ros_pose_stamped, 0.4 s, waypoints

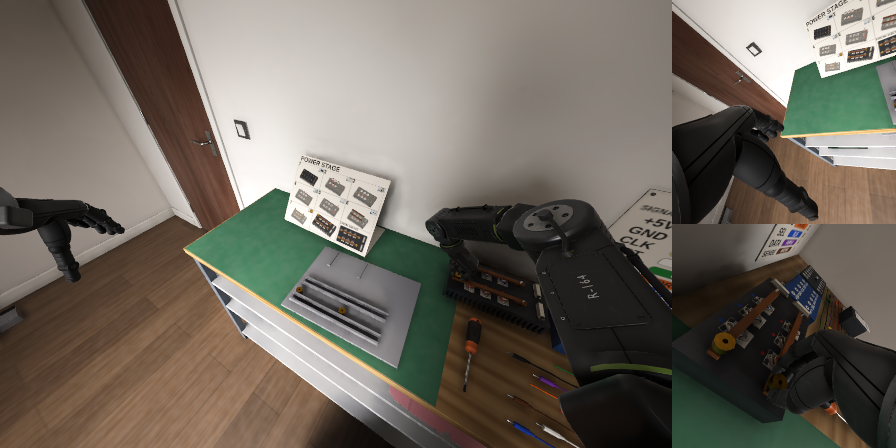R 518 -451 84, -1 0 -100, -62 -79 1, 13, tips 12 26 104, 21 51 105, 5 52 106, -8 35 48, -18 34 43. L 425 331 404, 0 0 -100, -100 0 0, 81, tips 13 10 103, 18 -89 104, 3 -90 105, -11 -90 102, -24 -88 86. Base. Camera 137 -11 664, 75 -10 -65, -13 -99 0
right_pose: {position: {x: 0.5180, y: -0.4509, z: 0.0836}, orientation: {x: 0.945, y: -0.326, z: -0.005, w: 0.001}}
right_gripper: {position: 0.0132}
right_thumb: {thumb_x: 0.0118, thumb_y: 0.0259, thumb_z: 0.1042}
right_index: {index_x: 0.0206, index_y: 0.0515, index_z: 0.1055}
right_middle: {middle_x: 0.0054, middle_y: 0.0518, middle_z: 0.1060}
right_ring: {ring_x: -0.0080, ring_y: 0.0347, ring_z: 0.0476}
right_little: {little_x: -0.0179, little_y: 0.0342, little_z: 0.0434}
left_pose: {position: {x: 0.4249, y: 0.3313, z: 0.4041}, orientation: {x: 0.707, y: -0.707, z: -0.001, w: 0.001}}
left_gripper: {position: 0.0806}
left_thumb: {thumb_x: 0.0126, thumb_y: 0.0104, thumb_z: 0.1033}
left_index: {index_x: 0.0177, index_y: -0.0890, index_z: 0.1043}
left_middle: {middle_x: 0.0033, middle_y: -0.0895, middle_z: 0.1053}
left_ring: {ring_x: -0.0105, ring_y: -0.0901, ring_z: 0.1021}
left_little: {little_x: -0.0237, little_y: -0.0879, little_z: 0.0857}
base: {forward: 0.0000, left: 0.0000, turn_left: 0.000}

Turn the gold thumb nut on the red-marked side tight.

right_pose: {position: {x: 0.5193, y: -0.4509, z: 0.0851}, orientation: {x: 0.978, y: -0.209, z: -0.005, w: 0.002}}
right_gripper: {position: 0.0174}
right_thumb: {thumb_x: 0.0115, thumb_y: 0.0229, thumb_z: 0.1043}
right_index: {index_x: 0.0205, index_y: 0.0529, index_z: 0.1055}
right_middle: {middle_x: 0.0053, middle_y: 0.0540, middle_z: 0.1059}
right_ring: {ring_x: -0.0081, ring_y: 0.0343, ring_z: 0.0479}
right_little: {little_x: -0.0178, little_y: 0.0338, little_z: 0.0435}
left_pose: {position: {x: 0.4248, y: 0.3313, z: 0.4041}, orientation: {x: 0.707, y: -0.707, z: -0.001, w: 0.001}}
